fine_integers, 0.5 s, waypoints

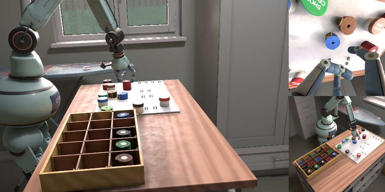R 426 125 101, 11 23 -97, 40 88 25, 58, tips 0 29 102, 35 21 146, -36 21 146. Base. Camera 441 -1333 475, 6 95 -30, 100 -8 -4
42558,12463,10067,6418,29877,3810,5762,0,2853,10187,3521,2058,14629,-3560,2057,14639,0,0,0

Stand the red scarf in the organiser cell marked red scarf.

43264,24647,9913,4731,30299,4032,5778,0,2848,10168,3468,2029,14627,-3534,2052,14644,4,2,0
